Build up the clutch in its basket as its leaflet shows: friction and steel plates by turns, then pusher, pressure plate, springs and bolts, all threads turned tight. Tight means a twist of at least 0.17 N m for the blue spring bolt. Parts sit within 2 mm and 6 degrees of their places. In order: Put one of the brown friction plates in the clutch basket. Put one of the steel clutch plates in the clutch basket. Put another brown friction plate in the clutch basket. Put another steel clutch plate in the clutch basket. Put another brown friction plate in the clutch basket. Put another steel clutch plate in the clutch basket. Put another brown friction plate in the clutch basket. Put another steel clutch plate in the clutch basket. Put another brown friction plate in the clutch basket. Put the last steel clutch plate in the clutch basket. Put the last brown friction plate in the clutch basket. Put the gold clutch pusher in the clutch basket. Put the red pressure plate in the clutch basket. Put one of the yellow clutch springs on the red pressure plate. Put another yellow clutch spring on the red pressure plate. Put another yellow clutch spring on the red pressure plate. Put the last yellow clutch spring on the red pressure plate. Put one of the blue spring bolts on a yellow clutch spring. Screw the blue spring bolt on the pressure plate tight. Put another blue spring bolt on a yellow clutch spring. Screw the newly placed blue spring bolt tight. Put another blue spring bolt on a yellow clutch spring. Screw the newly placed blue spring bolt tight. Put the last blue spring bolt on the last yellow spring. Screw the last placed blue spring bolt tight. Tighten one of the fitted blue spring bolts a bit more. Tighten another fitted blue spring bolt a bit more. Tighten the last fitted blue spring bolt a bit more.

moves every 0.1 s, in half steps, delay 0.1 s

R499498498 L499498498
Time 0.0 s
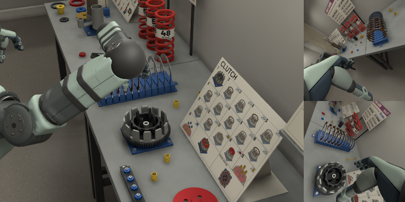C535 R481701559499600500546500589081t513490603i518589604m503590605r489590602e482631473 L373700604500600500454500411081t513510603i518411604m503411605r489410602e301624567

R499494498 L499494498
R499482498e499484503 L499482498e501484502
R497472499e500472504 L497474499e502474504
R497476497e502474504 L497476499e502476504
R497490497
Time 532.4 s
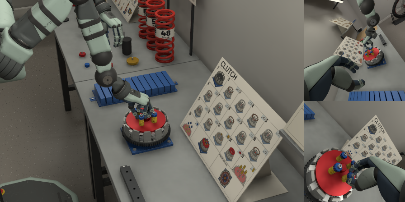C535 R486737564506600501600494508013t511527604i520552604m506554605r492536546e443623558 L459704631504596474424520562029t513482605i520440605m505440606r492466555e388623688

R499496498500508500500
R499498498500508500500
hold
hold
R498496496500504500500t509525489
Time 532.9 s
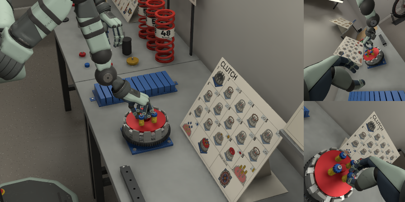C535 R486737564505600500600495502013t511527604i520552604m506555605r492536546e442623561 L458704631504596474424520562029t513482605i520440605m505440606r492466555e388623688

R498496496500508500500
R499498498499510498500
R499498498499508498500
R499496498500508500500
R499498498500508500500
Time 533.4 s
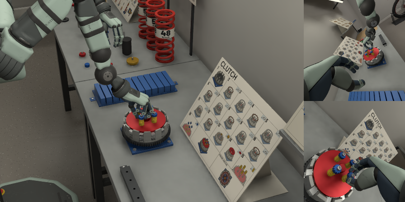C535 R486737564506600500600494496014t512527604i520552604m506554605r492536546e442623563 L458704631504596474424520562029t513482605i520440605m505440606r492466555e388623688

hold
hold
R498498494500502500500t499520491m499485493
Rt493511495i498491497m499488495
Rt495508496i499492497
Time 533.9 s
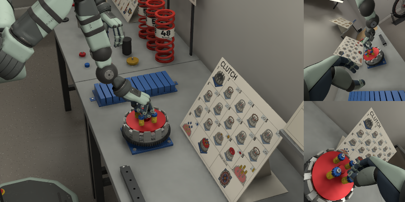C535 R487737565506600500600494493000t523543598i519548603m505551604r492536546e441623565 L459704631504596474424520562029t513482605i520440605m505440606r492466555e388623688

R491498493t495501500i500496499m500494497r500499502
Rt492487505i501505501m500502500r500498505
Rt491477506i501510501m500509501
Rt490474506i500510501m500510502r500499505
Rt490471506r500500505
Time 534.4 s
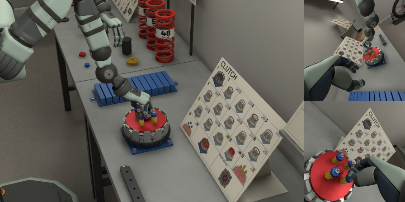C535 R487736565507600500599493492004t520539599i520555605m505555604r492534551e441623564 L458704631504596474424520562029t513482605i520440605m505440606r492466555e388623688

Rt489471505r500500504
Rt490472503
Rt492475502
Rt501501500
Rt504510500
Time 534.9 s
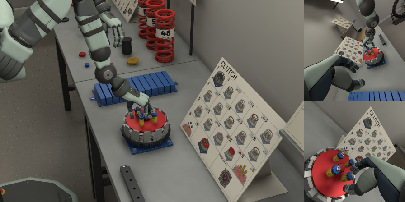C535 R486737564506600500600494492040t508507604i520560605m505560605r492534555e441623564 L459704631504596474424520562029t513482605i520440605m505440606r492466555e388623688

Rt505512500
hold
R499496498
R500482500t500502500
R499468503500498500500
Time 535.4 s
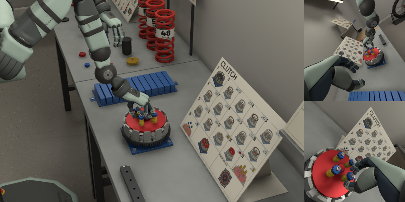C535 R486737564506600500600494492029t513518604i520560605m505560605r492534555e441623564 L458704631504596474424520562029t513482605i520440605m505440606r492466555e388623688

R505470515499486503500
R513480531500472504500
R525490548500458504500
R532500558499450507500
R524512546499460507500
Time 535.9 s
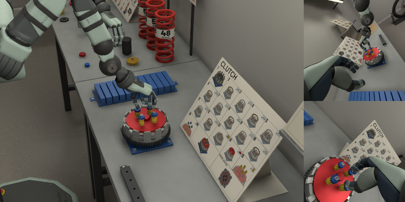C535 R490731571503600500599497513028t512519604i520560605m505560605r492534555e439618559 L458704631504596474424520562029t513482605i520440605m505440606r492466555e388623688

R512520528501476502500
R503526512502490499500
R499526503
R497516499500500500500
hold
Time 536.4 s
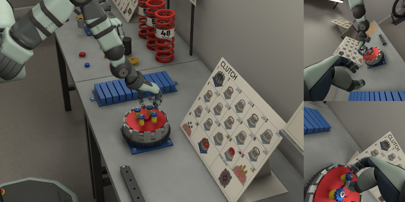C535 R493737578500600500594500533028t512519604i520560605m505560605r492534555e445624558 L458704631504596474424520562029t513482605i520440605m505440606r492466555e388623688

hold
hold
R497498497502480495500
R496496495505464491500
R498498494504474494500
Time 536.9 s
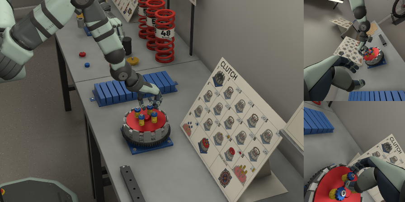C535 R493737578504600502589496546028t512519604i520560605m505560605r492534555e446625553 L458704631504596474424520562029t513482605i520440605m505440606r492466555e388623688

Rt500501500i500499500m500498500
Rt500504500i500496500m500495500
Rt500508500i500492500m500492500
Rt500510500i500490500m500495500
R497498499t500504500i500496500
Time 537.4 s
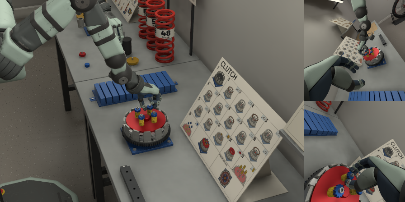C535 R493737578505600502587495549018t512524604i520555605m505555606r492534555e447625552 L459704631504596474424520562029t513482605i520440605m505440606r492466555e388623688

Rt501503499m500497499
Rt502513495i499493497m500492496r500500498
Rt503523490i498488495m499487494
Rt503525489i498486495m499486494r500500497
Ri498486495m499486494
R497498499502502499500t503524490r500500498
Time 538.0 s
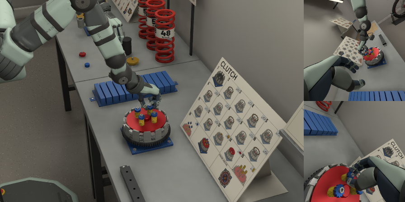C535 R493737578504600502587495549014t512527604i520554605m504553605r492534553e447625552 L459704631504596474424520562029t513482605i520440605m505440606r492466555e388623688

R498498501502508499500r500500498
R498498501500514500500i497486495r500500498
R498498501500518500500
R498498501500520500500r500500498
R497498499499520498500
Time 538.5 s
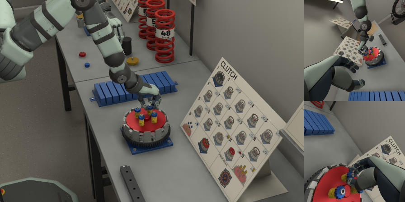C535 R493737578505600503591495541013t511527604i521553605m504552605r492534550e446625554 L459704631504596474424520562029t513482605i520440605m505440606r492466555e388623688

R497498499499518498500
R497498499500518500500t507524490i497486495r500501498
R497498499500520500500
R497498499500520500500
R497496499500518500500
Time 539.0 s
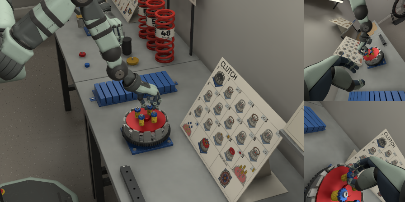C535 R493737578505600502597495523013t510527604i521553605m504552605r492535548e444625560 L459704631504596474424520562029t513482605i520440605m505440606r492466555e388623688

hold
R499498498500504500500
hold
Rt508524489i496485494m501487494r499501499
hold
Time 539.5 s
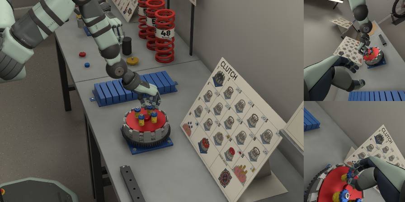C535 R493737578505600501599495515013t510527604i521553605m504552605r492535547e443625563 L458704631504596474424520562029t513482605i520440605m505440606r492466555e388623688

R497498499500504500500
R497498499500506500500
R496498502500508500500
R496498502500508500500
R496498500500508500500
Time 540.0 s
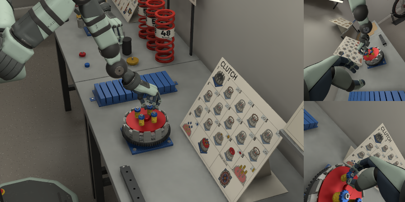C535 R493737578505600501599495511013t511527604i519553605m505552605r491536546e443625564 L459704631504596474424520562029t513482605i520440605m505440606r492466555e388623688

R497498499500508500500t509525489m499488494
hold
hold
R497498499
hold
hold
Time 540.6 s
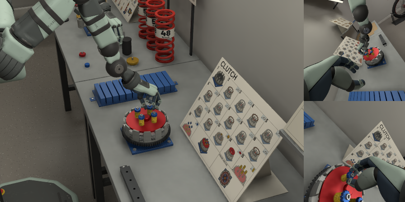C535 R493737578505600500600495506013t511527604i519553605m505552605r491536546e443625566 L459704631504596474424520562029t513482605i520440605m505440606r492466555e388623688

R497498499500504500500
R497498499500508500500
R497498499499508498500
R497498499499508498500
R497496499500508500500
R497496499500508500500
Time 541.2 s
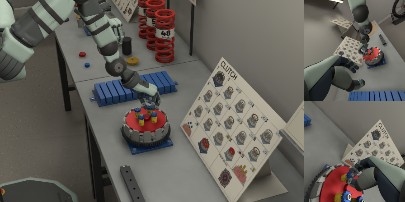C535 R493737578505600500600495501013t511527604i519553605m505552605r491536546e442626568 L459704631504596474424520562029t513482605i520440605m505440606r492466555e388623688

R497498499502506499500
Rt510525489
hold
hold
R497498499500504500500
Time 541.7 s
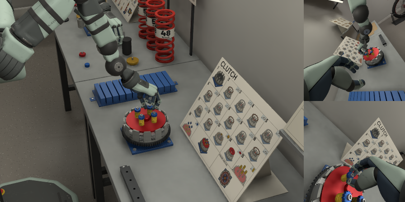C535 R493737578505600500600495498013t511527604i519553605m505552605r491536546e442626568 L459704631504596474424520562029t513482605i520440605m505440606r492466555e388623688

R497498499500508500500
R497498499500508500500
R497498499500508500500
R497496499500508500500
R497496499500508500500
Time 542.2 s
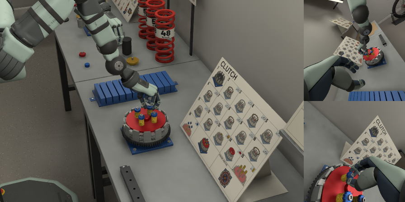C535 R493737578505600500600495492014t512527604i519553605m505552605r491536546e441626570 L459704631504596474424520562029t513482605i520440605m505440606r492466555e388623688

hold
hold
R497498499500506500500
R497498499500508500500
R497496499499508498500
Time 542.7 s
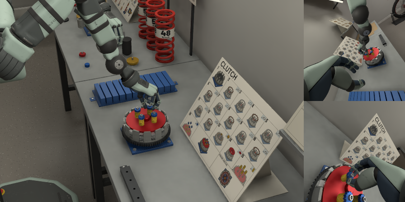C535 R493737578505600500599495488014t512527604i519553605m505552605r491536546e441626571 L459704631504596474424520562029t513482605i520440605m505440606r492466555e388623688

R497498499499508498500
R497498499500510500500
R497496499500508500500
R497498499500506500500
hold
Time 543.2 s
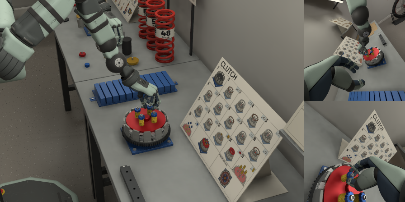C535 R493737578505600499598495481014t512527604i519553605m505552605r491536546e440627573 L459704631504596474424520562029t513482605i520440605m505440606r492466555e388623688

hold
R497496499500504500500
R497496499500506500500
R497498499500508500500
R497498499500510500500
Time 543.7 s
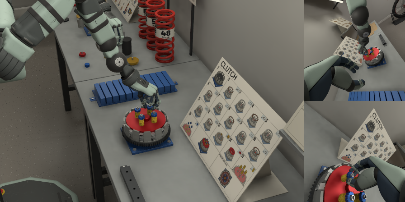C535 R493737578505600499598495478014t511527604i519553605m505552605r491536546e440627573 L459704631504596474424520562029t513482605i520440605m505440606r492466555e388623688

R497496499500510500500
R497496499500508500500
hold
hold
R497498499501506497500
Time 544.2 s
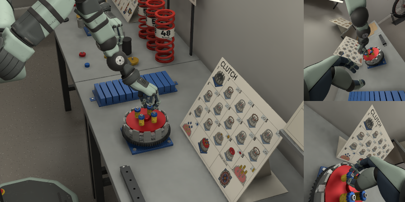C535 R493737578505600498596495472014t511527604i519553605m505552605r491536546e440628574 L459704631504596474424520562029t513482605i520440605m505440606r492466555e388623688

R497498499502508499500
R497496499500508500500t511525489m500488495
R498498501500508500500
R499498503500508500500
R499498503500508500500
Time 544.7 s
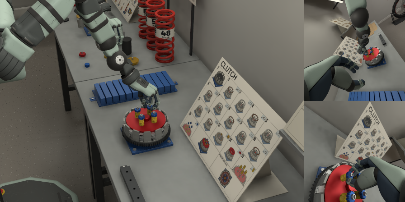C535 R493737578505600498594495467013t512526604i519554605m505551605r491536546e440628575 L459704631504596474424520562029t513482605i520440605m505440606r492466555e388623688

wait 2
Rt507520493i499487496m500493497
Rt503507498i500496499m500498499
Rt500499500i499500500m500501500
Ri499501500
Rt501499500i499501500m500501500
Ri500501500
Rt501498500i500503500m500502500
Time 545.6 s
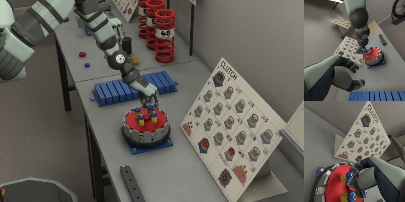C535 R493737578505600498593495464018t511524604i519556606m505553605r491536546e440629576 L459704631504596474424520562029t513482605i520440605m505440606r492466555e388623688

R498498501t501494500i500505500m500506500r500499502
Rm500507499r501498505
Rt500497501i501502500m500506500r501498506
R497496497t500499500m500502500r501498505
R497482497r500500504
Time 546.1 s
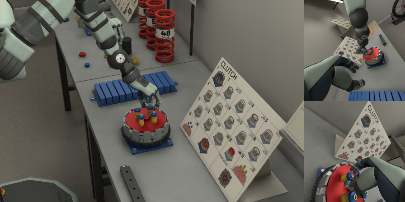C535 R493737579505600498593495464029t512519604i519560606m505560605r492534551e440629576 L458704631504596474424520562029t513482605i520440605m505440606r492466555e388623688

R497468497500498500500i500499500m500499500r500500503
R491470495500486500500
R482480493501472502500
R474492490500452504500
R468500486501436506500
